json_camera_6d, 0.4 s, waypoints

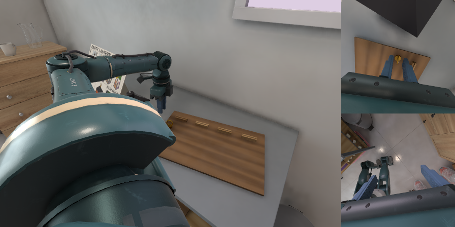R 372 327 -125, 0 80 60, 44 54 -71, 110. L -38 -22 728, -1 80 59, 37 -55 75, 23. Base. Head 64 37. Camera 1330, 0 -80 -60
{"right": {"position": [0.372, 0.327, -0.125], "rotation": [0.896, -0.265, 0.356, 0.444, 0.541, -0.714], "gripper": 0.110}, "left": {"position": [-0.038, -0.022, 0.728], "rotation": [-0.928, -0.232, 0.293, 0.373, -0.546, 0.750], "gripper": 0.023}, "base": [0.000, 0.000, 0.000], "head": [1.111, 0.644]}

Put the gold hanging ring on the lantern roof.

{"right": {"position": [0.372, 0.327, -0.125], "rotation": [0.896, -0.265, 0.356, 0.444, 0.542, -0.714], "gripper": 0.110}, "left": {"position": [-0.004, 0.014, 0.745], "rotation": [-0.952, -0.188, 0.240, 0.305, -0.564, 0.767], "gripper": 0.023}, "base": [0.000, 0.000, 0.000], "head": [1.110, 0.644]}
